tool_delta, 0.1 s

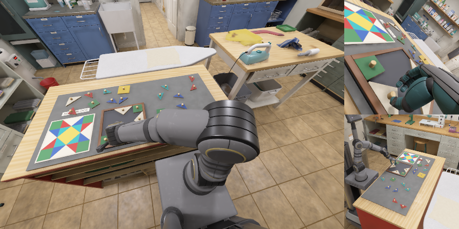R -245 519 253, -7 100 0, -47 -3 88, 21, tips 12 23 104, 18 56 105, 3 56 105. Base. Head -14 54. Camera 573, 0 81 58, 100 0 0

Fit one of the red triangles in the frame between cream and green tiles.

R468514489500499507501t500500500i500500500m500500500 B500500500
